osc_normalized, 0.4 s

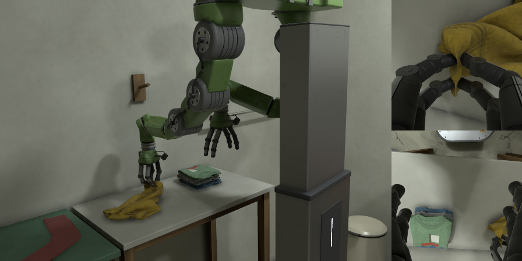R 310 -70 218, 0 0 -100, 0 100 0, 126, tips 18 -74 147, 18 74 147, -18 74 147, -18 -74 147. L 576 92 67, 1 0 -100, -27 96 0, 0, tips 19 9 144, 18 -6 143, -18 -8 144, -18 7 144. Base. Camera -606 999 579, 69 -70 -20, -72 -70 -4

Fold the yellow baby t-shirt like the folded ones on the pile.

[0.000, 0.000, 0.000, 0.000, 0.000, 0.000, -1.00, 0.000, 0.000, 0.000, 0.000, 0.000, 0.000, 0.000, 0.000, 0.000, 0.000, 0.000, 0.000, -0.049, 0.071, 0.255, -0.047, -0.050, 0.217, 1.00, 0.000, 0.000, 0.000, 0.000, 0.000, 0.000, 0.000, 0.000, 0.000, 0.000, 0.000, 0.000, 0.000, 0.000, 0.000]
